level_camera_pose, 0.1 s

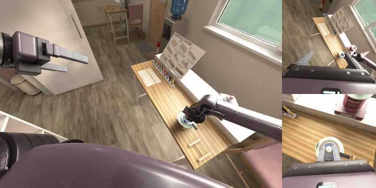R 336 609 293, 36 84 41, 76 -1 -65, 20. L -217 194 263, 47 69 55, 88 -44 -21, 110. Base. Camera 769, 0 80 60, 100 0 0
R584652323536584541576499435020 L446548316547569555588456479110 B500500500

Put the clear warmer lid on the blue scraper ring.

R584652324536584541576499435001
